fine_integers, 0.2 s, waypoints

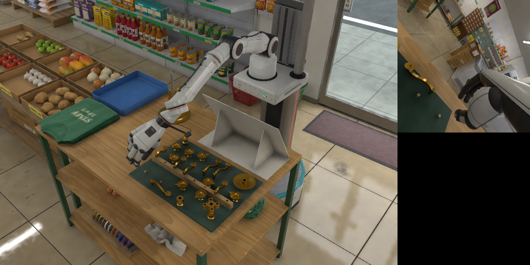R 958 19 931, 15 -38 -91, 99 8 12, 29, tips 22 41 177, 34 91 178, 9 92 178, -14 57 94, -30 55 85. Base. Camera 1675 1095 2041, -56 -56 -61, -70 71 -1
95843,1919,93066,18838,20001,-2574,2883,2170,4128,17699,3359,9126,17845,869,9155,17770,-1417,5741,9401,-2995,5537,8463,0,0,0

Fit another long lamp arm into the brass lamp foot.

95838,2188,93051,18808,19971,-2644,2866,2168,4139,17700,3361,9119,17846,868,9096,17820,-1433,5718,9375,-2953,5532,8470,-219,4791,-20
